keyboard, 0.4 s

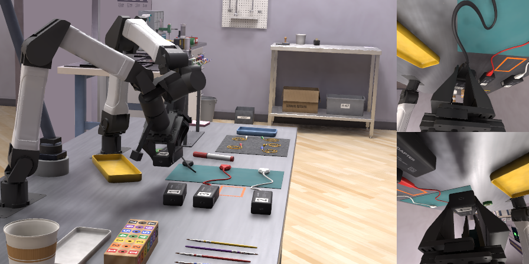R -81 404 1707, 22 78 58, -96 5 29, 48. L -54 399 1814, -8 90 -42, 96 -5 -29, 19. Camera 484, 1 19 98, 100 -3 0

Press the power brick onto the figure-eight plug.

R> a3 f2 j1 x10 L> a3 f2 i1 e1 j1 x10
